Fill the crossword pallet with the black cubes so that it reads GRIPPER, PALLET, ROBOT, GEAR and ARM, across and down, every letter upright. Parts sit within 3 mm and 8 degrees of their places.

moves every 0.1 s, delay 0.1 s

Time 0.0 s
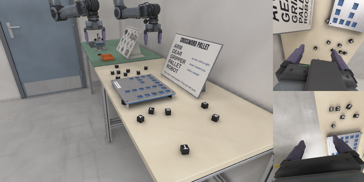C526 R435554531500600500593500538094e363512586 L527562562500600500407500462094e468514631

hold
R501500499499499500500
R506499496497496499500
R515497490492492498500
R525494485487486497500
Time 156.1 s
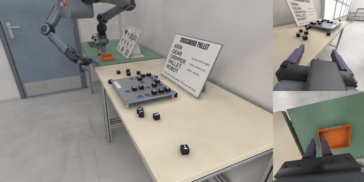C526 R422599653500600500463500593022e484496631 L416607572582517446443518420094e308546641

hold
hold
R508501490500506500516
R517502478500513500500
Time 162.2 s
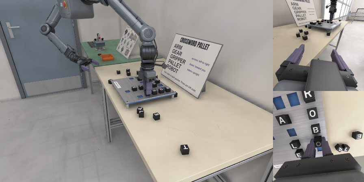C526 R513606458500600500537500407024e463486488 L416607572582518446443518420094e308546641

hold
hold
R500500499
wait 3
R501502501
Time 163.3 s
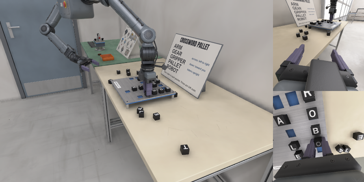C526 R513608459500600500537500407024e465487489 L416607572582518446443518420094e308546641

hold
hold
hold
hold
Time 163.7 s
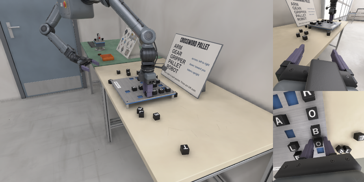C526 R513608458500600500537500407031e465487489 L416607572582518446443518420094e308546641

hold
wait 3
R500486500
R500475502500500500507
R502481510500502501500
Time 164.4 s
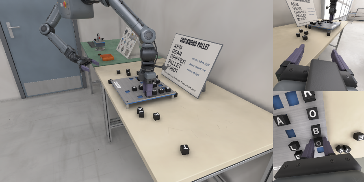C526 R513603459500600499537499407031e462484487 L416607572582518446443518420094e308546641

R505493523501504501500
R509500538501506500500e497502498
R510501546500508500500e497504499
R512500550500508500500e500504501
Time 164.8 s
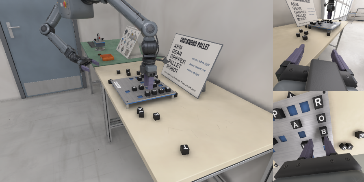C526 R516601471500600500530500405038e460484487 L416607572582518446443518420094e308546641

R513500553500509500500
R512500554500509500500
R512500554500509500500
R512500554500509500500
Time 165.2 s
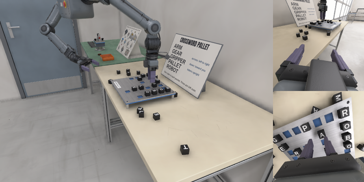C526 R522601494500600500517500401038e465485489 L416607572582518446443518420094e308546641

R512500554501509500500
R512500554501509500500
R512502553500509500500
R512513551500509500500
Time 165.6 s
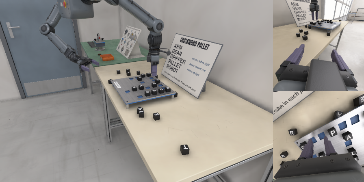C526 R527601519500600500503500400038e476486495 L416607572582518446443518420094e308546641

R511523547500508501500
R508522539500506500500
R505516528500505500500
R503508514
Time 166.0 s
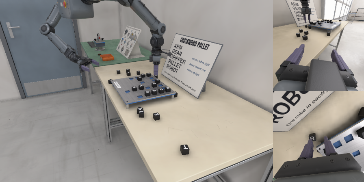C526 R532610538500600500492500400038e491488507 L416607572582518446443518420094e308546641

R502502504
hold
hold
R499508500
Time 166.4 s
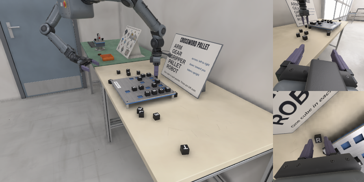C526 R532611540500600500490500400038e491488507 L416607572582518446443518420094e308546641

R500515500
R500515500
R500510500500500499477
R500505500
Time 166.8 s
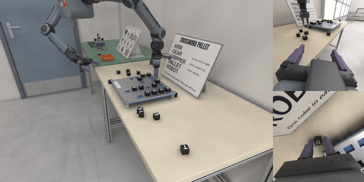C526 R532617540500600500490500400038e494490510 L416607572582518446443518420094e308546641

R500502500
hold
hold
hold
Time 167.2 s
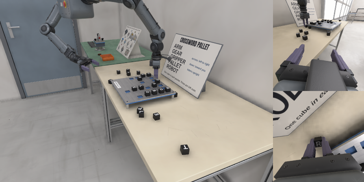C526 R532617540500600500490500400024e494490510 L416607572582518446443518420094e308546641

R499498499500499501500
R497486493500495501500
R494472485500491500500
R490463476500486500500
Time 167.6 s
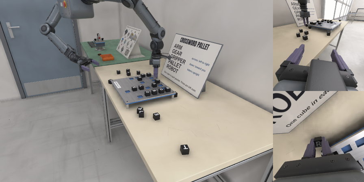C526 R530609535500600500501500400024e489488505 L416607572582517446443518420094e308546641

R487461471500482500500
R486473469500480500500e466491473
R487489470500480501500
R489504476500484501500
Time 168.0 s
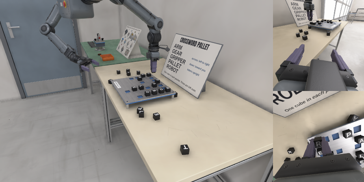C526 R524599522500600500530500404024e475484494 L416607572582518446443518420094e308546641

R493513483500488500500
R496515490
R498513496
R500507500
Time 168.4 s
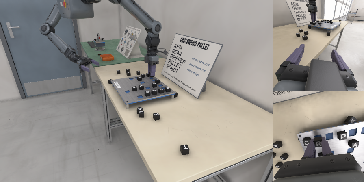C526 R523605519500600500537500407024e475484494 L416607572582518446443518420094e308546641

R500502500
hold
R500500500500499500500
hold
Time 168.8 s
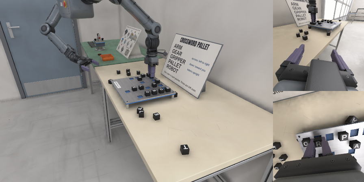C526 R523606519500600500537500407024e475485494 L416607572582518446443518420094e308546641

hold
R501502501
R501504501
R501506501
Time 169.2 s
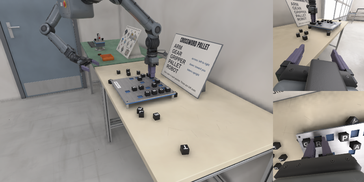C526 R523607519500600500538500407024e476485495 L416607572582518446443518420094e308546641

R500507501500500500515
R500504501500500500507
R500501500
hold
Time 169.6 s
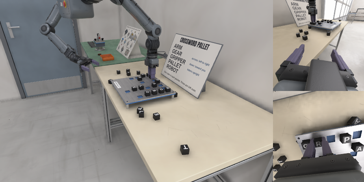C526 R523608519500600500537500407039e477485495 L416607572582518446443518420094e308546641

hold
hold
hold
hold
R500486500
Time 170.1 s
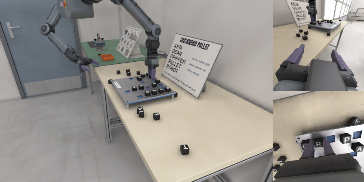C526 R523608519500600500538500407031e477485495 L416607572582518446443518420094e308546641

R499474501501500500507
R492481507
R484494516500500500500
R475500526
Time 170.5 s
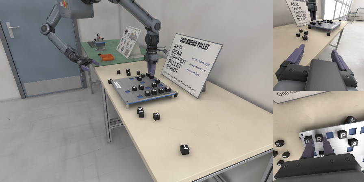C526 R520601521500600500538500407036e472483492 L416607571582517446443518420094e308546641

R468501531e493501497
R464500533500499500500e496502498
R463500536e501502501
R462500537
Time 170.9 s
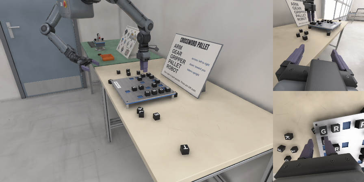C526 R506601535500600500538500408038e470484491 L416607572582518446443518420094e308546641

R462502537500499500500
R464513535
R466524532
R473522526
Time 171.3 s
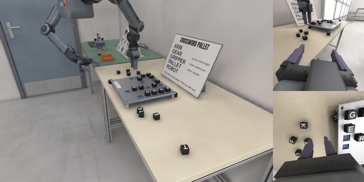C526 R490605552501600500539500408038e481487498 L416607572582518446443518420094e308546641

R480515519500499501500
R489508510
hold
hold
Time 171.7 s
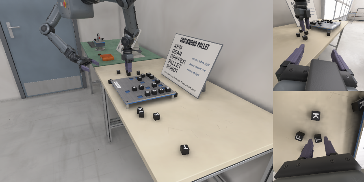C526 R482611559500600500540500408038e487490503 L416607572582518446443518420094e308546641

hold
hold
hold
R500508500
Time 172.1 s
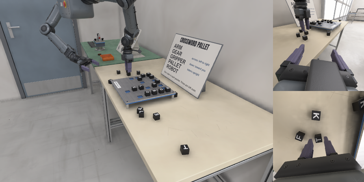C526 R483611559500600500540500408038e487490503 L416607572582518446443518420094e308546641

R500515500
R500515500
R500511500501500500477
R500505500
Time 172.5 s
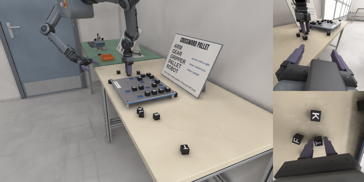C526 R483617559500600500540501408038e490492506 L416607572582518446443518420094e308546641

R500501499
hold
hold
hold
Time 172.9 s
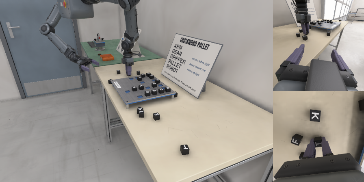C526 R483617558500600501540501408024e489492506 L416607572582518446443518420094e308546641

R500498499500501500500
R501486488500506500500
R501472475500513500500
R501463460500520500500
R502462451499525500500
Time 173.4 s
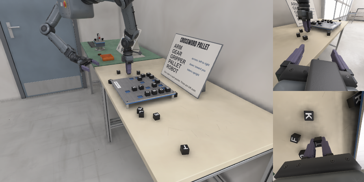C526 R483609551500600501526501404024e475484494 L416607572582517446443518420094e308546641

R502474445499528500500
R503487443500530500500
R503495441500531500500
R503499441500530500500
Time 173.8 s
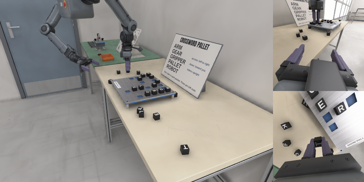C526 R484599526500600500483500402024e451474484 L416607572582518446443518420094e308546641

R502500441500530500500e468491494
R502500441499530500500e474497496
R502500442499530500500e479499497
R503500443500530500500e484502498
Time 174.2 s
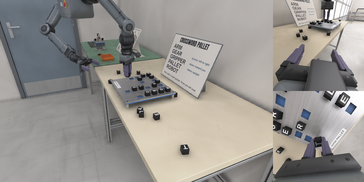C526 R485599500500600500440500420024e439472482 L416607572582518446443518420094e308546641

R502500444500529500500e487504498
R502501448499527500500
R502507458499522500500
R502514470500516499500
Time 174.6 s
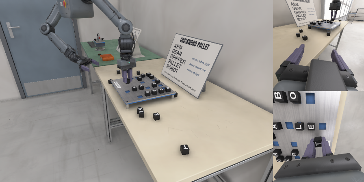C526 R485600474500600500410500456024e436474482 L416607572582518446443518420094e308546641

R502515485500508499500
R500513496499502500500
R500507500
hold
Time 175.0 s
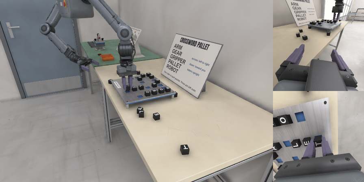C526 R486605470500600500407500463024e439478482 L416607572582518446443518420094e308546641

R500500500
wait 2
R500500500
R500501500
R499503500
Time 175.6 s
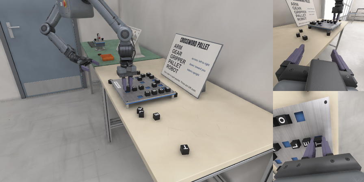C526 R486606470500600500407500463024e439478482 L416607572582518446443518420094e308546641

R499506500
R500507500
R500506500500500500514
R500503500500500500507
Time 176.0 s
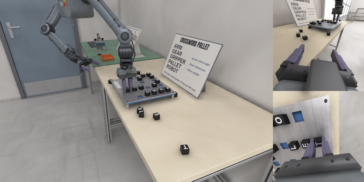C526 R486608470500600500407500463024e440480482 L416607572582518446443518420094e308546641

hold
hold
hold
hold
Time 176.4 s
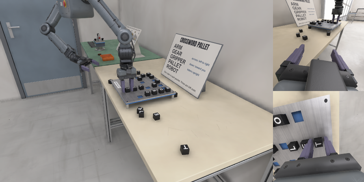C526 R486609470500600500407500463031e440480482 L416607572582518446443518420094e308546641

hold
hold
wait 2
R500486500e490493499
R499474502500500500507
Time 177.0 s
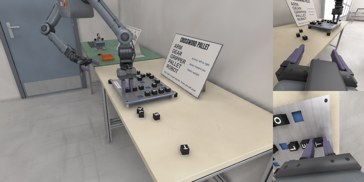C526 R486606470500600500407500463031e438479482 L416607572582518446443518420094e308546641

R494481509500497500500
R488494520500493500500
R480500533501490500500
R474500541501487500500e486492501
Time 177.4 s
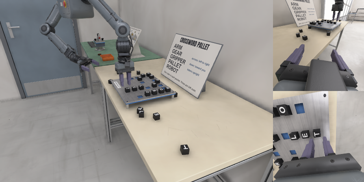C526 R480601479501600500411501454038e433473482 L416607572582518446443518420094e308546641

R471500546500485500500e486493501
R471500549500484500500e489495501
R470500549500484501500e492495500
R470502548500485500500e496498500
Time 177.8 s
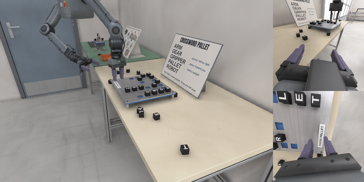C526 R466601503500600500427500432038e428470482 L416607572582517446443518420094e308546641

R472513547501485500500e507510499
R474523543501486500500e514520498
R482518530500491500500e513518499
R490510516500495500500e506512499
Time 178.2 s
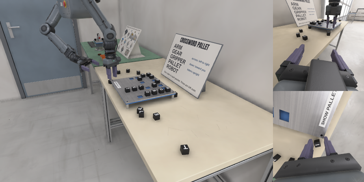C526 R457608518500600500439500421038e432476482 L416607572582518446443518420094e308547641

R495505509500497500500e507507500
R497504505500497500500e540491504
R495505508500497500500e564487510
R496503507e543493508
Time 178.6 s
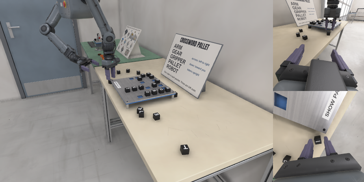C526 R454611523500600499443500418038e448474483 L416607572582517446443518420094e308546641

R498502504501500500500e513499503
hold
hold
R501508499e513505503
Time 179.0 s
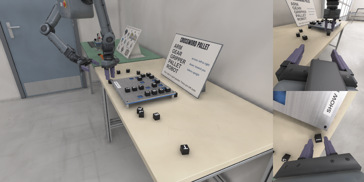C526 R454611523500600500443500418038e451474484 L416607572582518446443518420094e308546641

R500515499e534509510
R500515500e537509512
R500511501500500500477e524509509
R499505500e511506505
